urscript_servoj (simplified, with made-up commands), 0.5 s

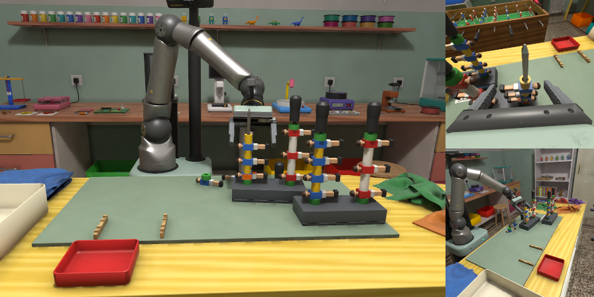R joints -30 12 27 115 -77 53 -69, 474 320 166, 81 -9 -58, -11 -99 0, 103. Torso joints 321. Base. Camera 1364 187 393, -96 6 -27, 6 100 1
servoj([-0.5202, 0.2164, 0.4628, 2.0078, -1.3406, 0.9214, -1.1974])
rq_move(17)
set_torso([0.321])
set_base([0.000, 0.000, 0.0000])

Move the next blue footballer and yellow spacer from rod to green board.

servoj([-0.5152, 0.2275, 0.4550, 2.0057, -1.3612, 0.9083, -1.1866])
